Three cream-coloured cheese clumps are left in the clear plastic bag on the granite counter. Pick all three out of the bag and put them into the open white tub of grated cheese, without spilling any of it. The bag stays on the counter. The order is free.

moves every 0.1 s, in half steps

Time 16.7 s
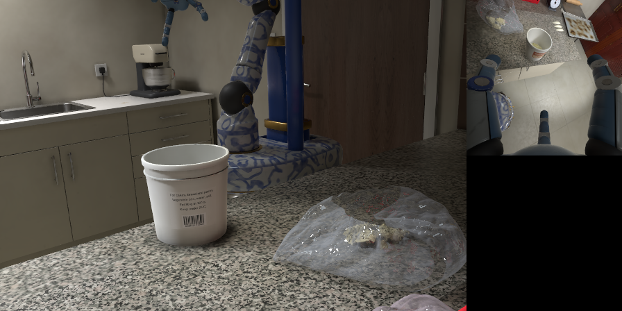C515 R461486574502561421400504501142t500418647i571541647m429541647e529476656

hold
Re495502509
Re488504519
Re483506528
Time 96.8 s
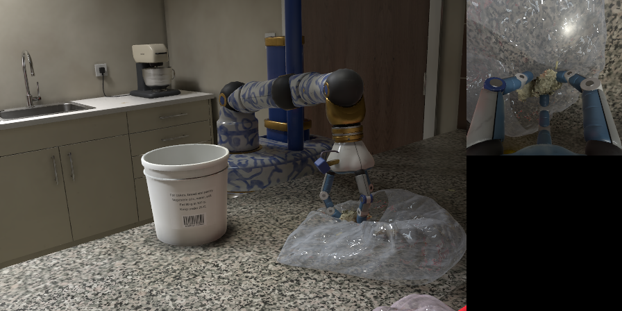C515 R555589462505599488478512597041t500471647i525514647m476514646e535537549

hold
hold
hold
Rm502500500
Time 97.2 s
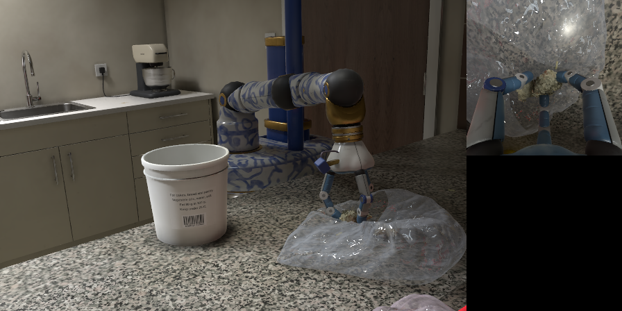C515 R555589462505599488478512597042t500471647i525514646m475514646e535537549

hold
hold
hold
Rm502499500
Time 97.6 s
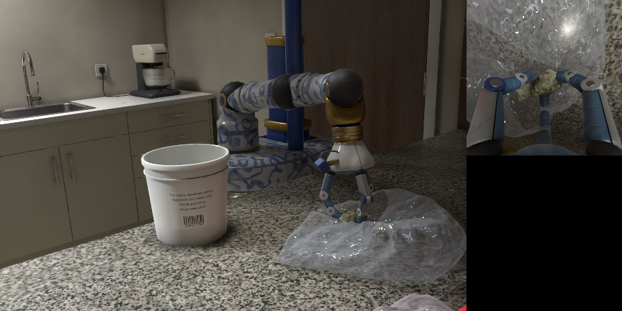C515 R555589462505599488478512597042t500471647i525514646m475515646e535537549

hold
hold
Ri499500500
hold
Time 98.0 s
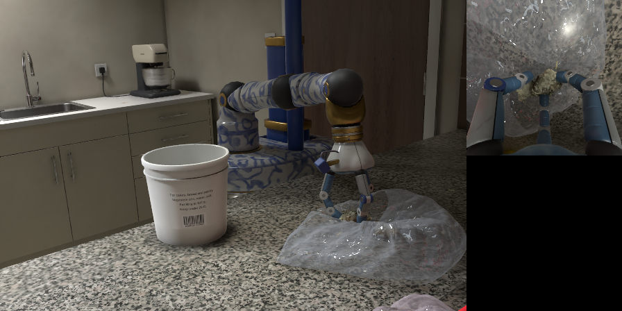C515 R555589462505599488478512597041t500471647i525514646m475514647e535537549

hold
Rm501500500
Ri499500500
Ri500500501
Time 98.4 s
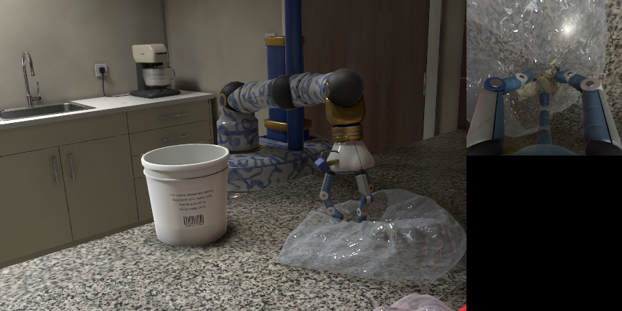C515 R555589462505599488478512597041t500471647i524514646m476514647e535537549

Ri501500500m499500500
Ri501500500
hold
hold
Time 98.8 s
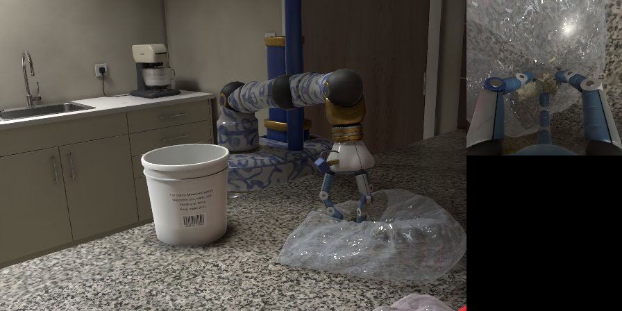C515 R555589462505599488478512597041t500471647i525514646m475514647e535537549

hold
hold
hold
hold
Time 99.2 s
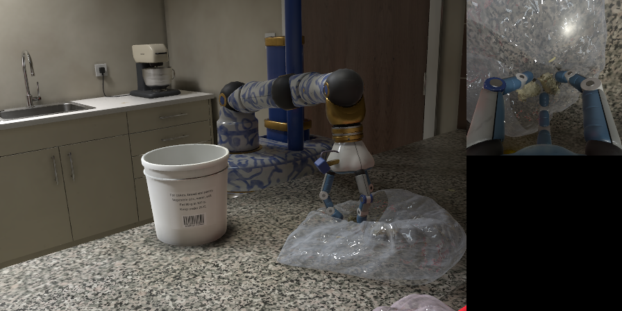C515 R555589462505599488478512597042t500471647i525514646m475514647e535537549

hold
hold
hold
hold
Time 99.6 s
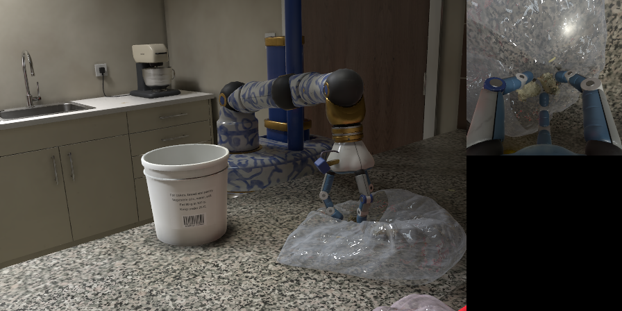C515 R555589462505599488478512597042t500471647i525514646m475514647e535537549

hold
hold
hold
hold
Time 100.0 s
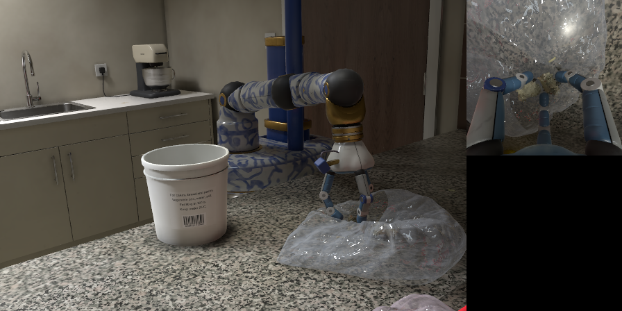C515 R555589462505599488478512597042t500471647i525514646m475514647e535537549

hold
hold
hold
hold
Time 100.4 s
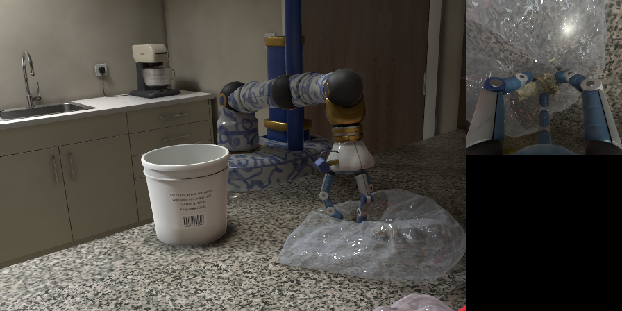C515 R555589462505599488478512597042t500471647i525514646m475514647e535537549

hold
hold
hold
hold
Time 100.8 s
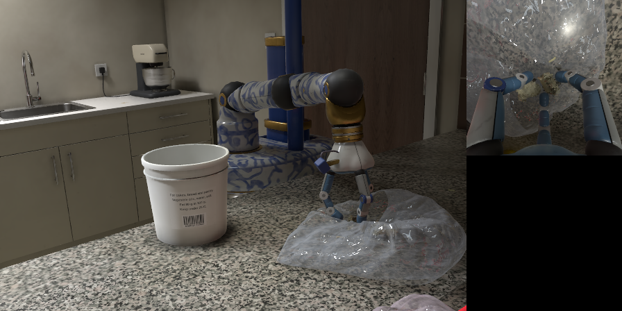C515 R555589462505599488478512597042t500471647i525514646m475514647e535537549

hold
hold
hold
hold
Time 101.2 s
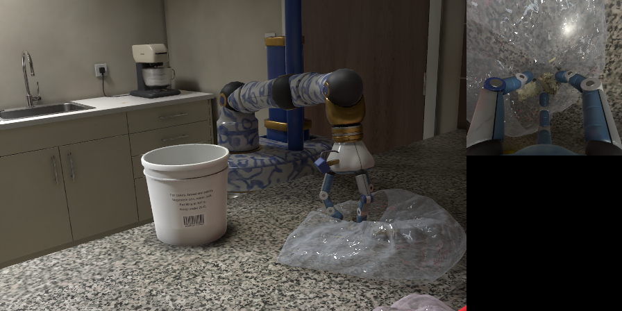C515 R555589462505599488478512597042t500471647i525514646m475514647e535537549

hold
hold
hold
hold
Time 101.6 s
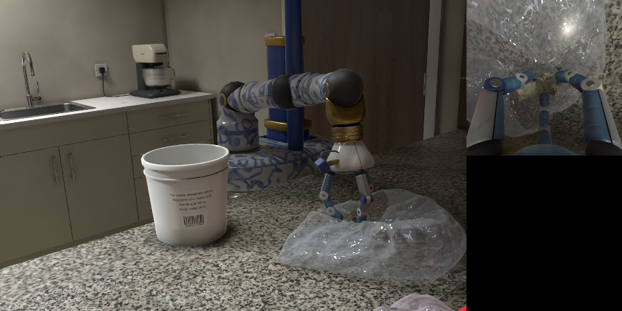C515 R555589462505599488478512597042t500471647i525514646m475514647e535537549

hold
hold
hold
hold
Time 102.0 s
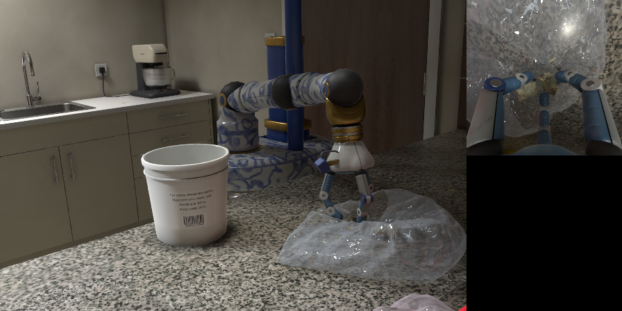C515 R555589462505599488478512597042t500471647i525514646m475514647e535537549

hold
hold
hold
hold
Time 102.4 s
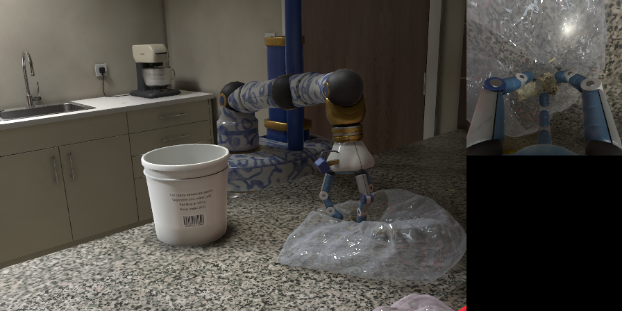C515 R555589462505599488478512597042t500471647i525514646m475514647e535537549

hold
hold
hold
hold
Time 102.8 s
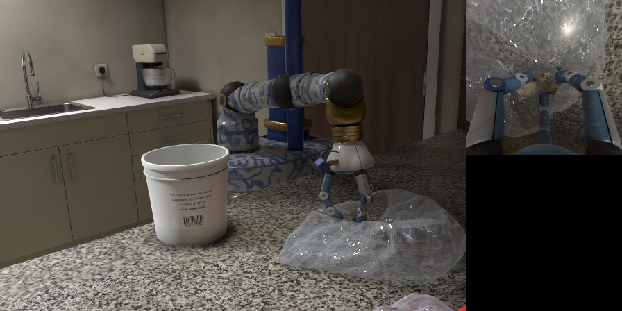C515 R555589462505599488478512597042t500471647i525514646m475514647e535537549

hold
hold
hold
hold
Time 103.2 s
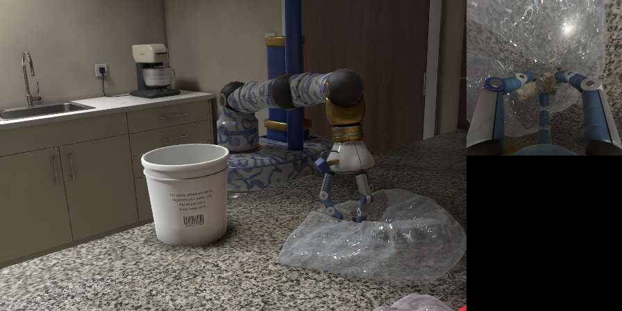C515 R555589462505599488478512597042t500471647i525514646m475514647e535537549

hold
hold
hold
hold
